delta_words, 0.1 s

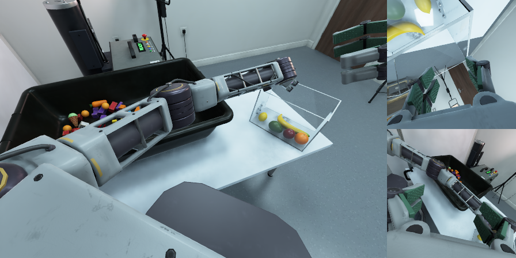R 282 156 324, -78 52 34, 42 4 91, 112. L 414 438 676, 49 58 65, -68 -21 70, 71. Camera 706, 0 75 66, 100 0 0

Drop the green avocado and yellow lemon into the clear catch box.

R right 0 tipaway 0 L left 14 up 41 near 14 tipnear 1 open 24
